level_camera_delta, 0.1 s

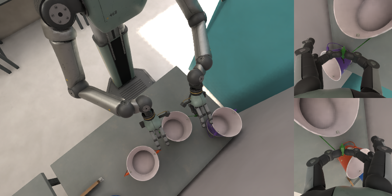R 50 865 115, 30 85 -44, 30 -52 -80, 4, tips 0 -12 129, 23 78 145, 0 10 131, -23 78 145. L 267 860 211, 20 77 -60, -39 63 67, 4, tips 0 12 129, 23 -78 145, 0 -10 131, -23 -78 145. Base. Camera 1029, -1 94 34, 100 1 0

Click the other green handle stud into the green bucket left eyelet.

R503511494499495500496t500522483i500501500m500466466r500500500 L501511491498495505496t500478482i500501500m500533468r500500500 B500500500
